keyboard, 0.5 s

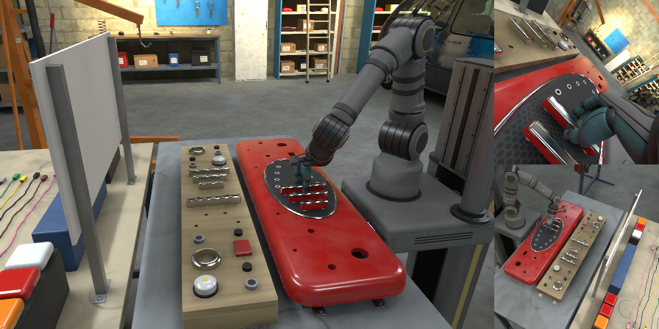R 147 441 841, 0 100 1, -19 -1 98, 11, tips 13 27 105, 21 50 105, 4 51 105. Base. Camera 1374, 0 41 91, 100 0 0

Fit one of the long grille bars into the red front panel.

> r6 z7 thumb 0 -5 0 index 2 5 0 middle 0 4 0
